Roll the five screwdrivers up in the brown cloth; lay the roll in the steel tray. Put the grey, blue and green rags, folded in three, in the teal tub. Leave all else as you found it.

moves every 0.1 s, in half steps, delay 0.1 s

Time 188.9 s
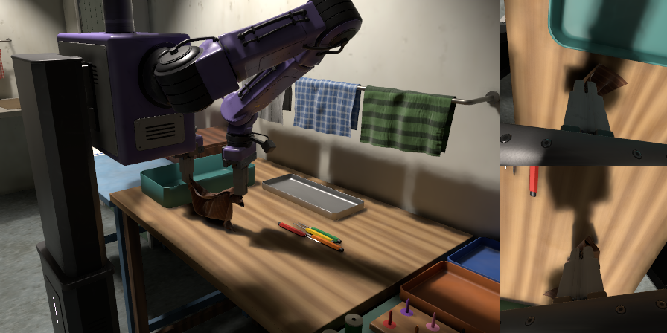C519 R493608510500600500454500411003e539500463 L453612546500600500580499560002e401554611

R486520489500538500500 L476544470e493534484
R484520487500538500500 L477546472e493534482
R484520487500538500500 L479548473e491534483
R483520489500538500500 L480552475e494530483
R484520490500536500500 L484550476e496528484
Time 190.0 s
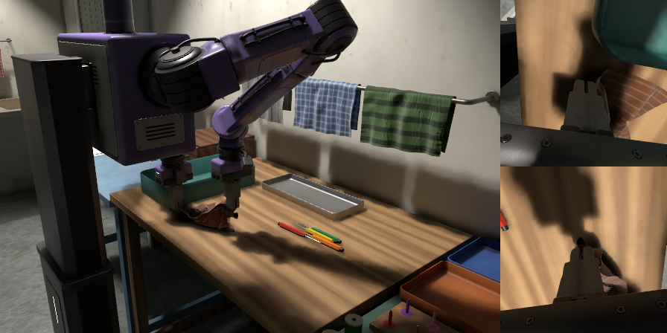C519 R488615507500600500421500439003e538504469 L446628537500600500580499560002e399565606

hold
L500500500500500500513
hold
L500500500500500500507
L499498501
L496496504500500500503
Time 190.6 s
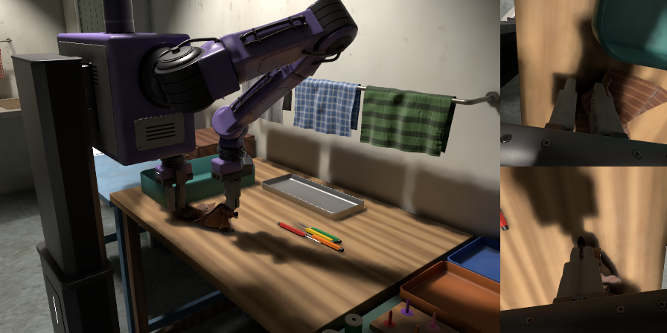C519 R488615507500600500421500439003e538504469 L446629537500600500580499560022e399565606

L496484510
L497468517
L509462523
L520466525500500500504
L540474531e511482508
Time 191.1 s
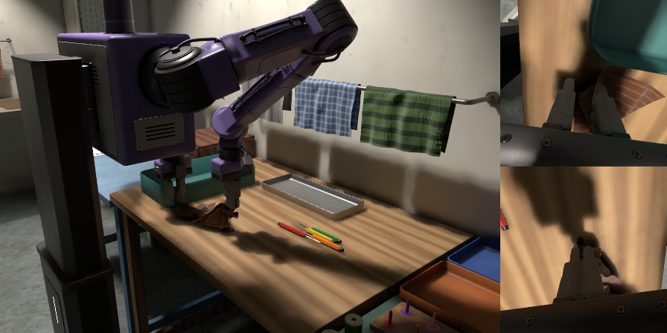C519 R488615507500600500421500439003e538504469 L446624539501600500580499560025e398561608

L558480535e520488506
L568490536e525492503
L570498535e530494501
L564510532e528500497
L561524529500500500503e527508493
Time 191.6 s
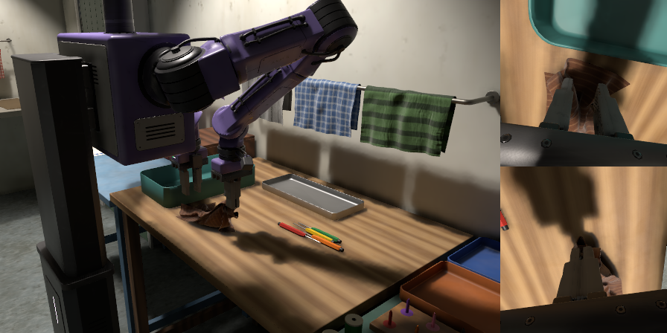C519 R488615507500600500421500439003e538504469 L458620547500600500580500560029e402558609

L550534524e521514490
L535540515
L520540508
L509540503
L500538500
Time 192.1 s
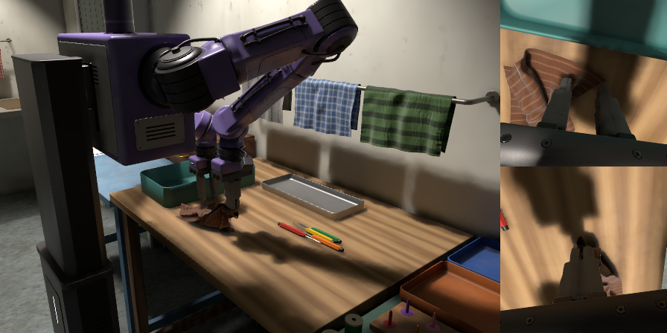C519 R488615507500600500421500439003e538504469 L468627551500600500580500560032e407561607

L499538501
L500528500
Le496510493
hold
hold
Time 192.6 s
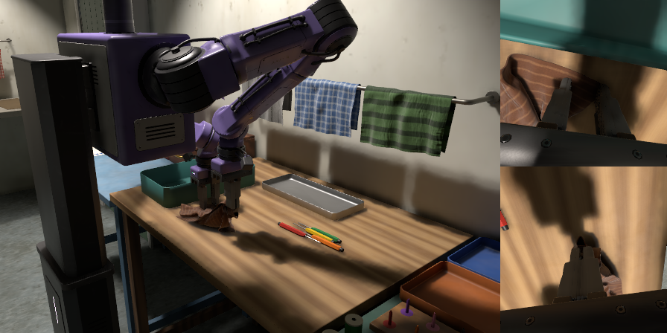C519 R488615507500600500421500439003e538504469 L469634552500600500580500560032e407563606

hold
L497502497500500500496
L496502496
L496502496500500500494
L496502496
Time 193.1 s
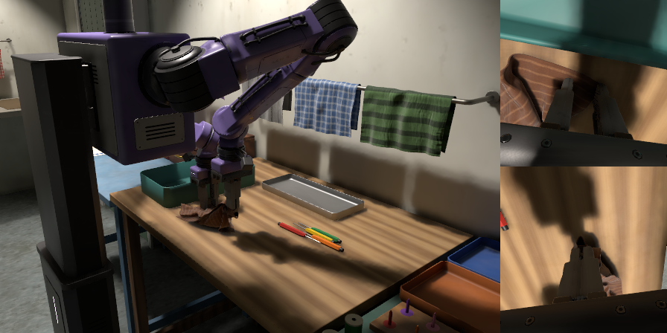C519 R488615507500600500421500439003e538504469 L468634551500600501580499560028e406564605

L493502496500500500494
L493502496
L493502496500500500495
L493502496
L493502496500500500497
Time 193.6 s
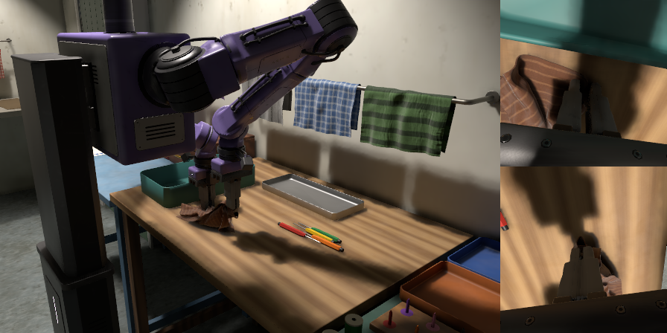C519 R488615507500600500421500439003e538504469 L467634551501600501580499560012e406564606

hold
L496502496499500501497
L494502494
L494502494500500500497
L493502496500500500500
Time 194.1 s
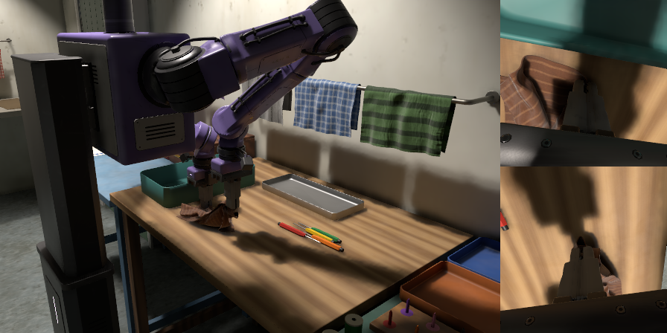C519 R488615507500600500421500439003e538504469 L467634550500600500580499560003e406564606

hold
L496502499499500501504
hold
hold
hold
hold
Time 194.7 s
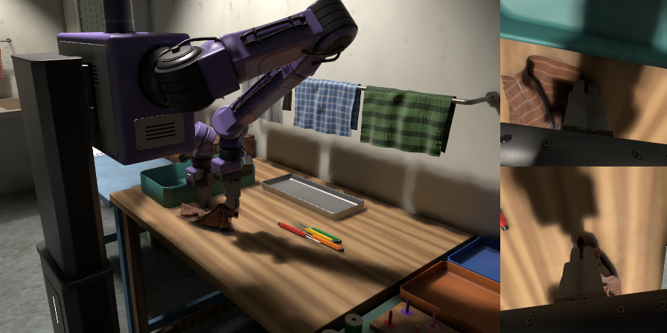C519 R488615507500600500421500439003e538504469 L466634549500600500580500560003e405564606

R504500493 L497490500
R511502486 L494478500
R514502480 L492468500e496490507
R515502479 L490466499e493490507
R515504479 L489466497e494490506
R517504480 L489468497
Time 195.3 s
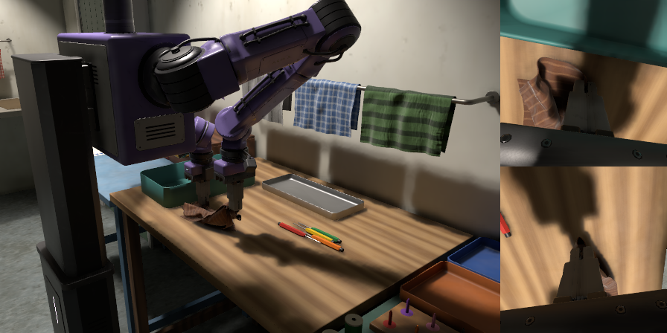C519 R491615503500600500421500439003e539503464 L464629549500600500580500560003e404562607

R515504479 L487468496
R515502479 L489468494
R515502479 L487468493
R515502479 L486470492
R517504480e507502467 L484470490
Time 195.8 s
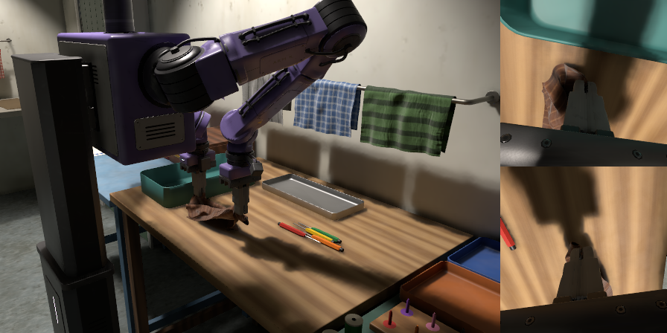C519 R495616499500600500421500439003e541503458 L461622548500600500580500560003e404558609

R515504479e505506466 L486472492
R515504479 L490482493
R515502479
R515502482 L499498499
R515502482
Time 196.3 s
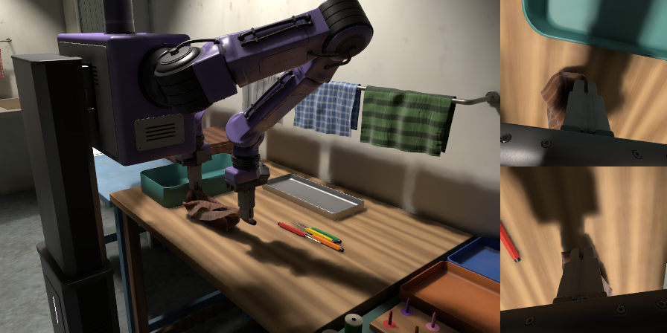C519 R498617494500600500421500439003e541503451 L459617546500600500580500560003e404557610

R510502487
hold
hold
hold
hold
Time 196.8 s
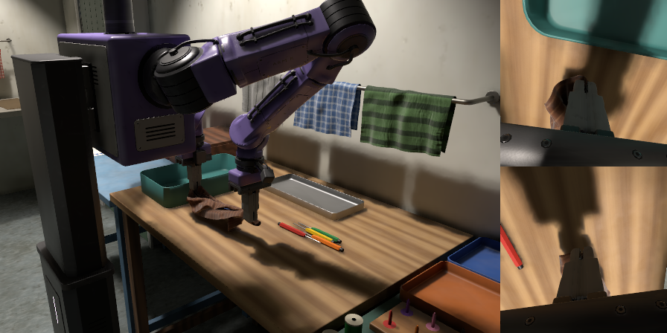C519 R500617492500600500421500439003e541503448 L459617546500600500580500560003e404557610

hold
hold
hold
hold
hold
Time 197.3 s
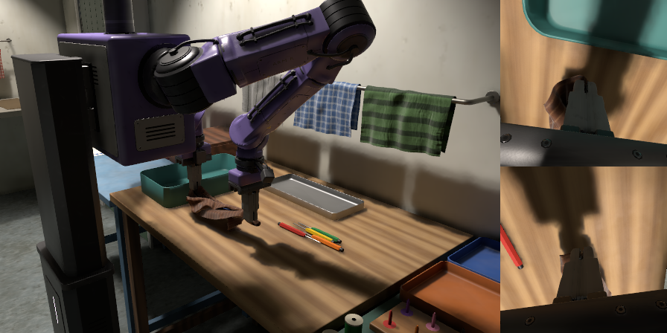C519 R500617492500600500421500439003e541503449 L459617547500600500580500560003e404557610

hold
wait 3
R507502499499500501500 L501500501
R514504497 L503502503
R518506496499500504500 L501504504
R518506496 L501504504
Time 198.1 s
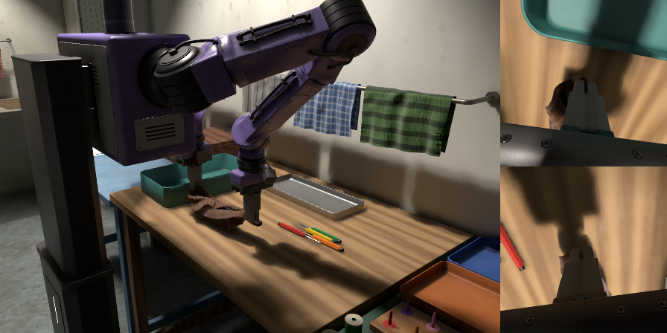C519 R501617492499600499421499439003e541503448 L460617547500600500580500560003e404557610

R518506496497500503500 L501504504
R518506496497500503500 L503504503
R518506496497500503500 L501504504
R518506496497500503500 L501504504
R518506496497500503500 L501504504
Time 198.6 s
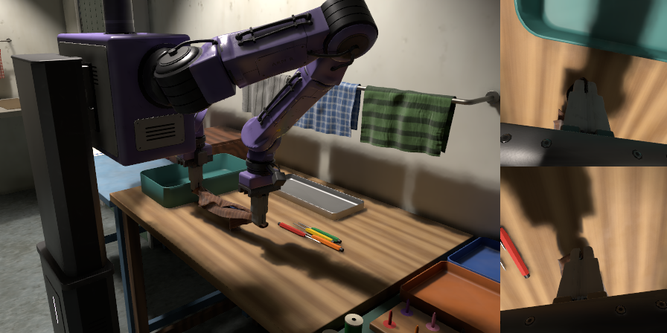C519 R505619491497600498421496439003e541503445 L460618548500600500580500560003e404557610

R518506496497500503500
R518506496497500503500 L501502504e496506496
R518506496497502503500 L501504504
R518506496497502503500 L503504506
R517506494497500503500 L501504504
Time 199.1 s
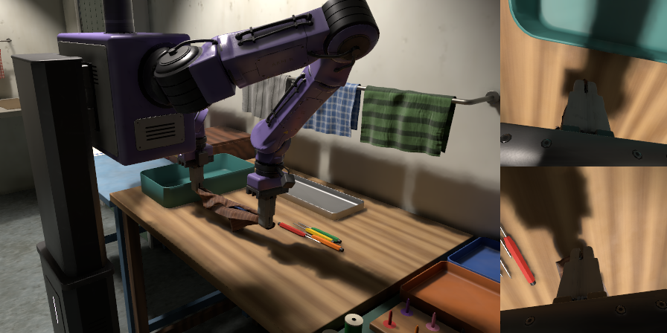C519 R510620490494600496421493440003e542504442 L461619548500600499580500560003e403558609

hold
R506500497497500500500
hold
R501500499
hold
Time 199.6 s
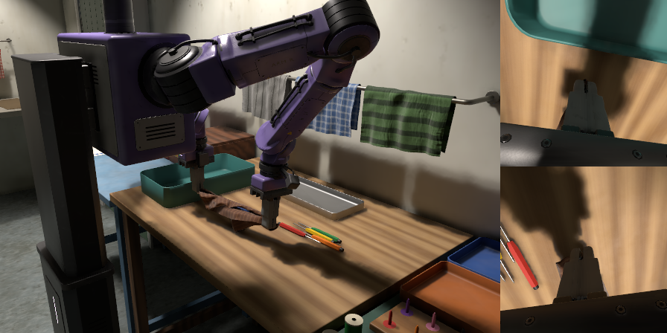C519 R511621490493600495421491440003e542504442 L461619548501600499580500560003e403558609

hold
R506500494
R507500490e500504483
R508500489
R510500487
